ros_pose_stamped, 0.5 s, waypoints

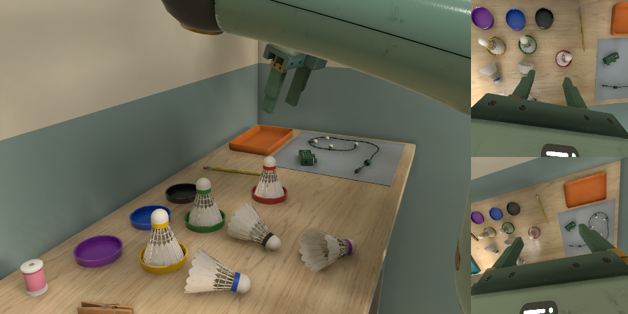R 567 -235 335, 18 0 -98, -1 -100 -1, 110. L 449 -26 223, 33 -9 -94, -26 -97 0, 56. Camera 214 593 371, 43 -83 -35, -89 -46 -1
right_pose: {position: {x: 0.5671, y: -0.2350, z: 0.3350}, orientation: {x: -0.996, y: 0.003, z: -0.090, w: 0.003}}
right_gripper: {position: 0.1100}
left_pose: {position: {x: 0.4492, y: -0.0258, z: 0.2227}, orientation: {x: 0.976, y: -0.130, z: 0.174, w: 0.022}}
left_gripper: {position: 0.0562}

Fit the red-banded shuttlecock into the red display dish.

finished: true
